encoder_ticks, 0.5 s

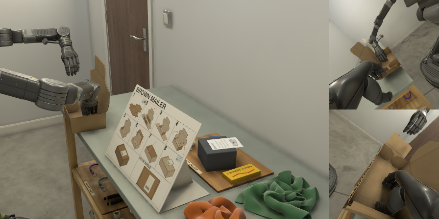R joints 72 34 -93 84 98 -43 -39, 481 -67 837, 0 0 -100, 20 98 1, 50, tips 16 14 124, 21 80 125, 4 79 125, -12 80 122, -28 82 109. L joints 76 50 -75 64 129 -84 -86, 503 274 972, -3 -22 -98, 9 97 -22, 50, tips 15 -15 124, 21 -79 125, 4 -79 125, -12 -80 122, -28 -82 109. Torso joints 326. Base. Camera 50 -1635 1571, 43 81 -39, 88 -47 -1
2869,2440,988,3008,3169,1560,1609,50,16,14,124,21,80,125,4,79,125,-12,80,122,-28,82,109,2909,2617,1195,2771,3520,1094,1066,50,15,-15,124,21,-79,125,4,-79,125,-12,-80,122,-28,-82,109,326,0,0,2048

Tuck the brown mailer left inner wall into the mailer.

2849,2442,994,2999,3180,1574,1579,35,14,19,124,21,80,125,4,79,126,-12,80,122,-28,82,109,2839,2655,1185,2957,3488,1296,1180,49,15,-15,125,21,-79,126,4,-79,125,-12,-80,122,-28,-83,109,326,0,0,2048
